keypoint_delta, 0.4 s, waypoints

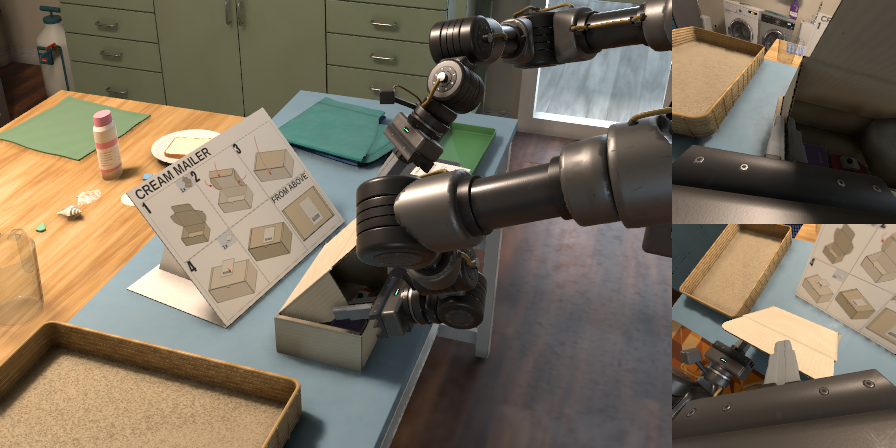R 60 708 1255, -60 77 -20, -31 0 95, 0. L -1 869 1129, -89 34 31, 33 -1 95, 2. Base. Camera 982, -1 53 85, 100 1 0

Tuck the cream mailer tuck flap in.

R486516487502500496499500504 L500498501499503495502503503 B500500500
